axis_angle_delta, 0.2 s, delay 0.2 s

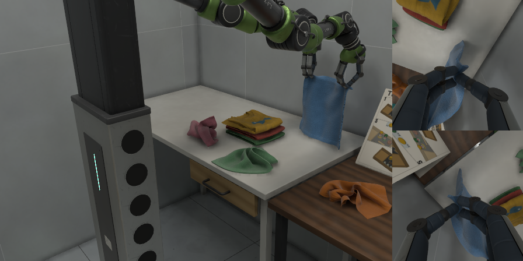R 790 -108 1043, -1 8 -100, -88 48 5, 0, tips 0 -6 142, 12 8 145, -12 9 145. L 807 80 1043, -2 -7 -100, 95 32 -5, 0, tips 0 6 141, 12 -8 144, -12 -8 145. Base. Camera -493 -947 1479, 53 76 -38, 81 -59 -5

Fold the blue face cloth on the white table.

right position: -1.0 -0.3 4.6; rotation: -0.17 -0.44 0.88 6.9; thumb: 0.0 1.5 -0.8; index: 0.0 -1.4 -0.6; middle: 0.0 -1.3 -0.6
left position: -1.8 0.6 4.7; rotation: 0.14 -0.84 -0.52 4.0; thumb: 0.0 -1.4 -0.7; index: 0.0 1.2 -0.5; middle: 0.0 1.3 -0.6
base: 0.0 0.0 0.0
